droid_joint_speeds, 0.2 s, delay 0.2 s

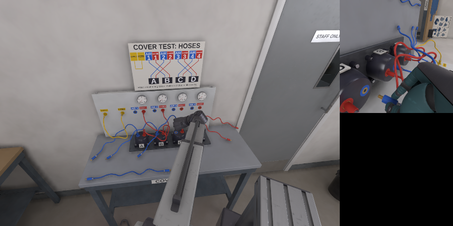R joints 82 88 127 50 -73 -155, 289 -662 1019, 40 -68 -61, 74 63 -22, 0, tips 18 38 122, 16 60 122, 7 32 70, -8 29 63, -17 29 64. Torso joints 699. Base. Head -64 35. Camera -10 89 1696, 35 -74 -58, -90 -43 0

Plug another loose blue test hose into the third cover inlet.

[0.01, -0.17, 0.026, 0.32, 0.17, 0.05, 1.00, 0.000, 0.000, 0.000, 0.000, 0.000, 0.000, 0.000, 0.000, 0.000, 0.000, 0.000, 0.000, 0.001, -0.001, 0.008, 0.000, 0.000, 0.000, 0.00, 0.00, 0.00]
